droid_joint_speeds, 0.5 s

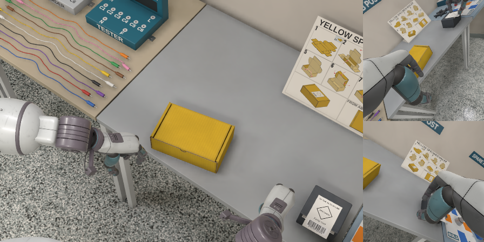R joints 71 72 -53 129 28 -69 73, 683 -337 154, 27 -1 -96, 94 -20 27, 18, tips 21 31 153, 23 85 154, 9 54 92. L joints 109 57 -90 127 61 -57 43, 616 99 152, -3 -3 -100, -81 58 0, 35, tips 21 -20 153, 21 -96 154, 9 -55 93. Torso joints 450. Base. Camera 59 -357 1483, 48 24 -84, 45 -90 0

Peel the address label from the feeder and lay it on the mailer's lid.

[-0.64, 0.30, -0.11, -0.07, -1.69, 0.32, 1.32, 0.85, 0.000, 0.000, 0.000, 0.000, 0.000, 0.000, 0.000, 0.000, 0.000, -0.01, 0.00, 0.00, -0.01, 0.00, 0.01, 0.00, 0.70, 0.000, 0.000, 0.000, 0.000, 0.000, 0.000, 0.000, 0.000, 0.000, 0.002, 0.000, 0.000, 0.000]
